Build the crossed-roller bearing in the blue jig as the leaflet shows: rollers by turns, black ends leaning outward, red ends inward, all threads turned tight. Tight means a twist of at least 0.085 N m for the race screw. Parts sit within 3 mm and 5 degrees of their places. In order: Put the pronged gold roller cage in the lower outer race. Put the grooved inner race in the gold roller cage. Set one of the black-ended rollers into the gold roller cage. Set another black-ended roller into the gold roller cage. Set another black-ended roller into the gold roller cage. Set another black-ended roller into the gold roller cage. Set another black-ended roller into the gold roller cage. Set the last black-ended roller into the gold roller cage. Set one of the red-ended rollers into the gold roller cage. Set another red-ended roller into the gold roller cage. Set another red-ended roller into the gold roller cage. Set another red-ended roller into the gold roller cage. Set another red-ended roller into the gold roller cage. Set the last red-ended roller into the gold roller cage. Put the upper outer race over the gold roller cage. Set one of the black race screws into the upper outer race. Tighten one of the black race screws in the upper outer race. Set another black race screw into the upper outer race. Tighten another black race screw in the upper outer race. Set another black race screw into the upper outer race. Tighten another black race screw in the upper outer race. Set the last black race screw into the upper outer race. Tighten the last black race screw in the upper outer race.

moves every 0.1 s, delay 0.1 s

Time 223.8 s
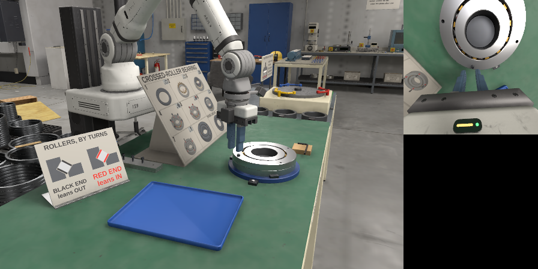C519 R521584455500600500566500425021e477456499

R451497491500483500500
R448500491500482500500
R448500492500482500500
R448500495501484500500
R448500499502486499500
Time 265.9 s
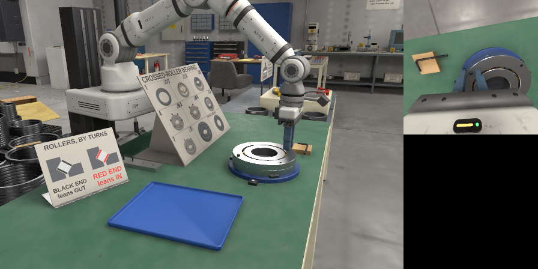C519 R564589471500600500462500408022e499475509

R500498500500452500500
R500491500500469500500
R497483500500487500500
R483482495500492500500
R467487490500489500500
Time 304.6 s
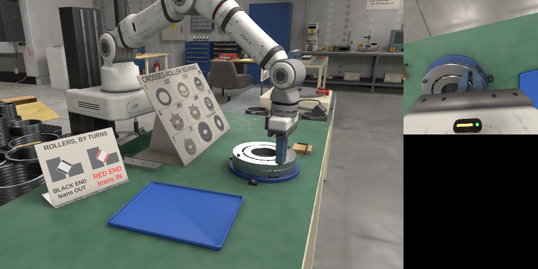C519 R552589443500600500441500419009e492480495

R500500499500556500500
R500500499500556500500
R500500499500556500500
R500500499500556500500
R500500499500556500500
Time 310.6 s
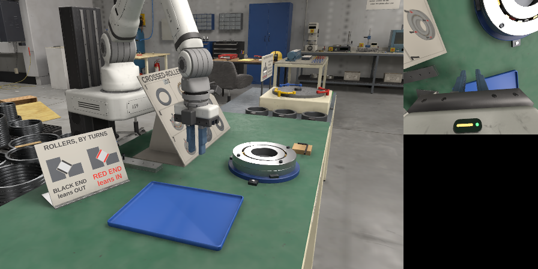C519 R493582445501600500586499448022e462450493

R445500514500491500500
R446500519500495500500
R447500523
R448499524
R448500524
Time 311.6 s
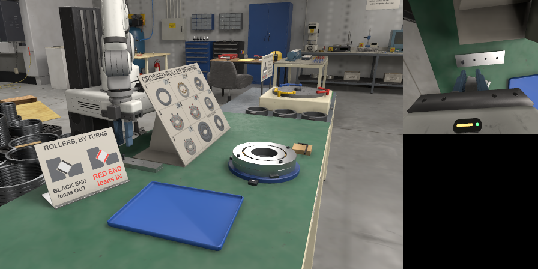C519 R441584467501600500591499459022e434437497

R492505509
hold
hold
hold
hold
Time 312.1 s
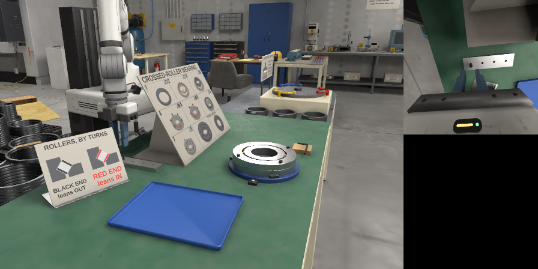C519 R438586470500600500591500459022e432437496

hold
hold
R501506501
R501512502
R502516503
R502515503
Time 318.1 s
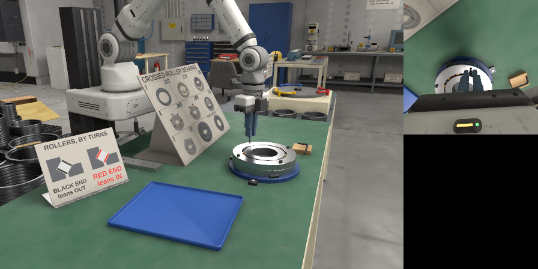C519 R538583482500600500574500568008e485453514

hold
hold
hold
hold
R500503501
R500507501
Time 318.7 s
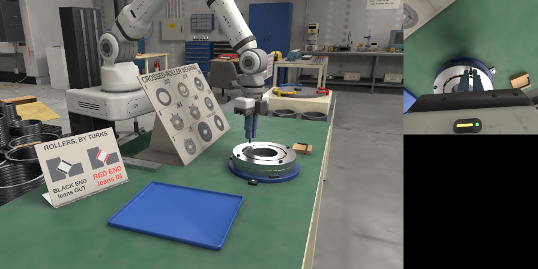C519 R538585482500600500574500568008e486454514

R500509501
R500507501500504500500
R500504501500523500500
R500501501500543500500
R500501501500554500500
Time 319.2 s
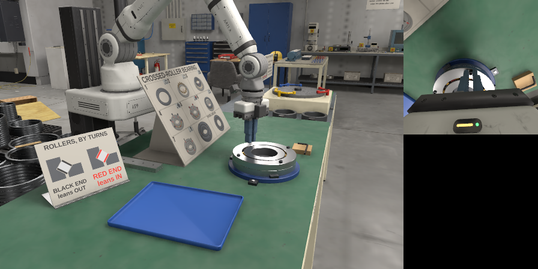C519 R538588482500600500582500557008e487456513

R500501501500557500500
R500501501500558500500
R501501501500557500500
R501501501501557500500
R501501501501557500500
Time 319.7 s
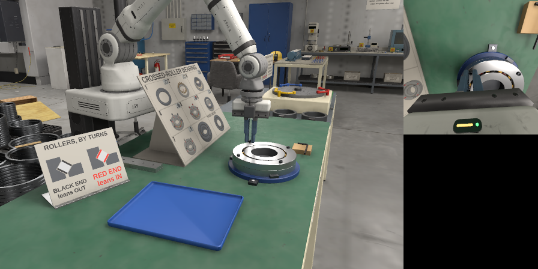C519 R537588482500600499592500462008e488456513

R501501501500557500500
R501501501500557500500
R502501501500558500500
R502501500500558500500
R502501500500557500500
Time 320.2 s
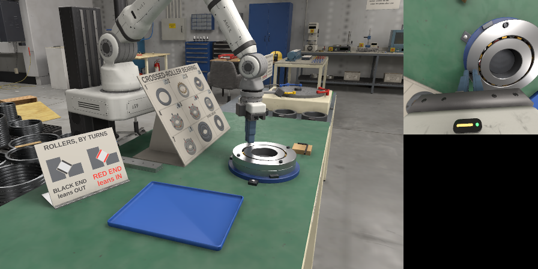C519 R537588482500600500514500401008e488456513

R502501500500557499500
R502501500500557499500
R502501500500557500500
R501501499500558500500
R501501499499558500500
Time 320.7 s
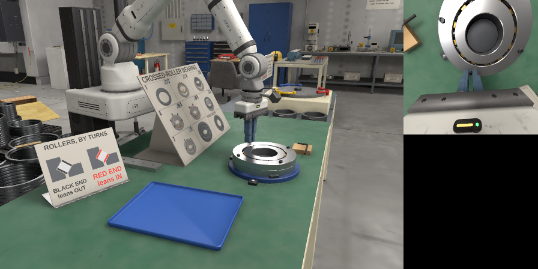C519 R537588483500600500423500437008e488456513

R501501499499557500500
R501501499499557500500
R501501499500557500500
R501501499500557500500
R500501499499557500500
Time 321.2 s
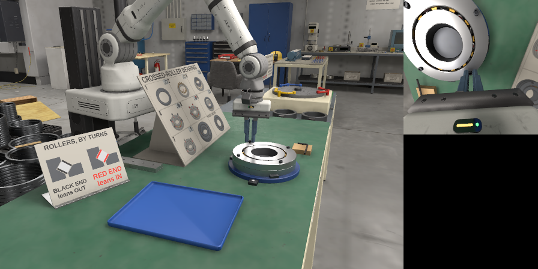C519 R538588483500600500406499534008e488456513

R500501499499558500500
R500501499500558500500
R500501499500557500500
R500501500499557500500
R500501500499554500510
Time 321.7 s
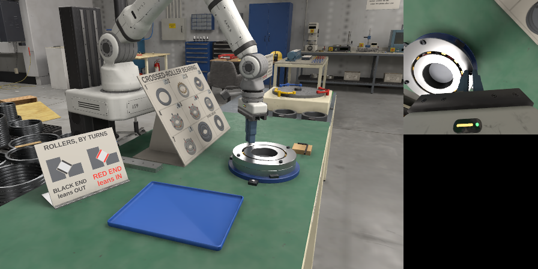C519 R538588483500600501481500598008e488456513

R500501500500534500507
R500501500500513500500
R500500500500503500500
R499499500500497500500
R500499500500478500500
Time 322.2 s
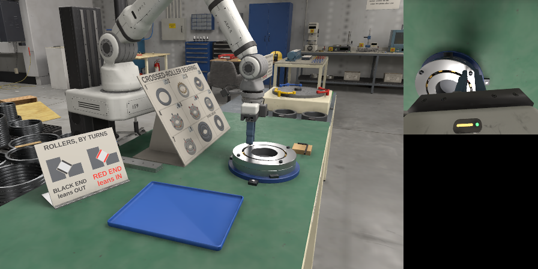C519 R538589482500600500532500595015e488456513

R500500500500457500500
R500500500500447500500
R500500500500445500500
R500499500500444500500
R500499500501444500500
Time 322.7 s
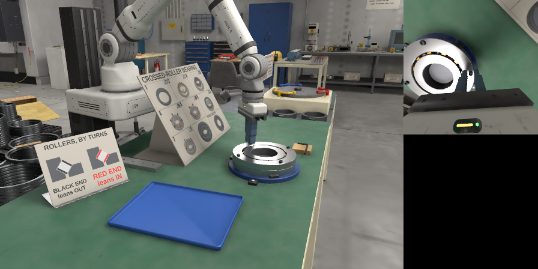C519 R538589482500600500462500593015e488456513

R500500500501445500500
R500500500500445500500
R500500500500445499500
R500499500500445500500
R499499500500445500500
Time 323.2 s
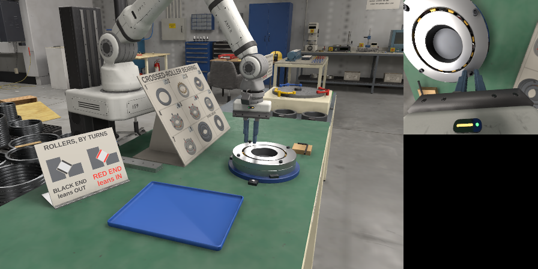C519 R538589482500600500402500517015e488456513

R500500500500444500500
R500500500500445500500
R500500500500445500500
R500500500501445500500
R499500500501445500500
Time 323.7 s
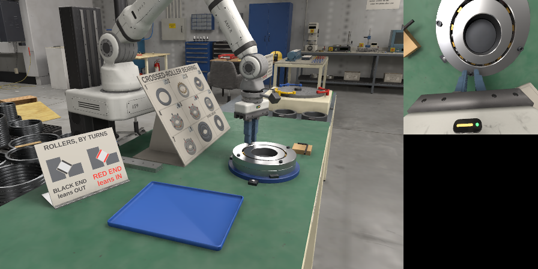C519 R538588482500600500433500426015e488456513

R499499500500445500500
R500499500500444500500
R500499501500444500500
R500500500500445499500
R500500500500445499500
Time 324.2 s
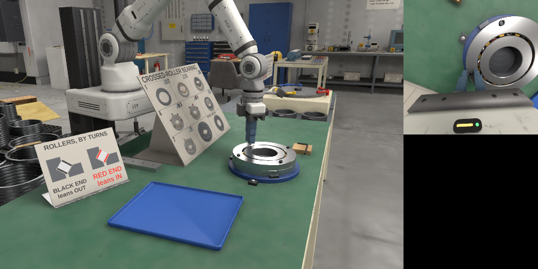C519 R538588482500600500527500404015e488456513

R500500500500445500500
R500500500500445500500
R500500500500445500500
R499499500500444500500
R500499500500448500500
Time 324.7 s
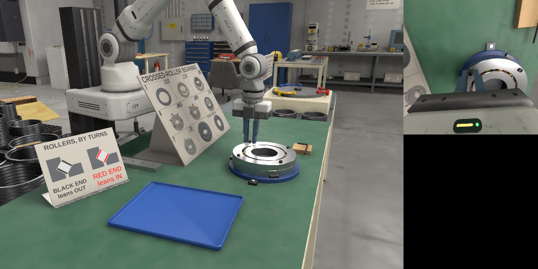C519 R538588482500600500596500471015e488456513

R500500500500467500500
R500500500
R500500500500498500500
R500499500500500500485
hold
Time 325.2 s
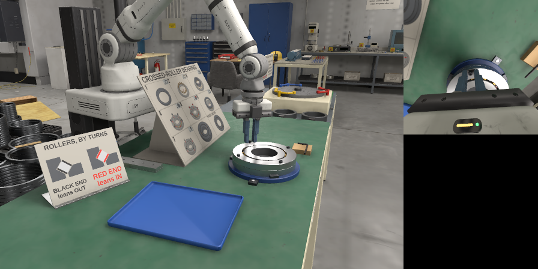C519 R538588482500600500598500520015e488456513

hold
hold
hold
hold
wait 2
R501500501500522499500
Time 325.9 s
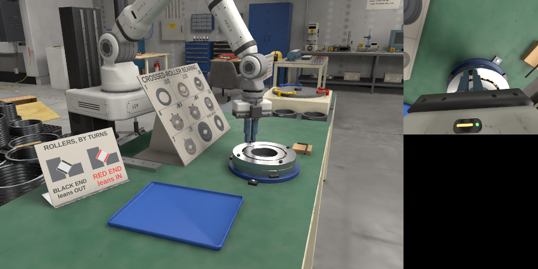C519 R537588482499600500598501520009e488456513

R501500501500545499500
R501500501500555500500
R501500501500556500500
R501500500500556500500
R501500500500556500500
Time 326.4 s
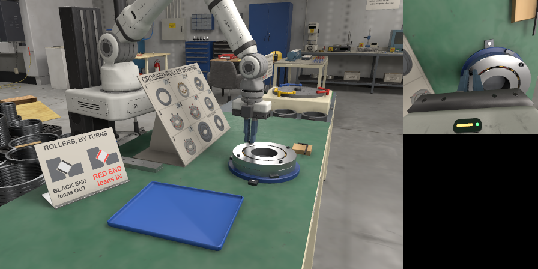C519 R537588482500600500582500443009e488456513

R501500500500556500500
R501500500500556500500
R501500500500556500500
R501500500499556500500
R501500500499556500500
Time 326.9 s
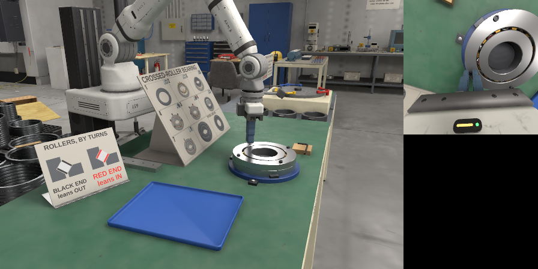C519 R537588482499600500496500400009e488456513

R501500500500556500500
R501500500500556499500
R501500500500556499500
R501500500500556500500
R501500500500556500500
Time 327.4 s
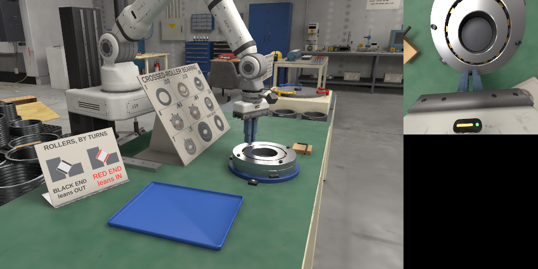C519 R537588483500600500413500450009e488456513

R501500500499556500500
R501500500499556500500
R501500500500555500500
R501500500500555500500
R501500500500555500500
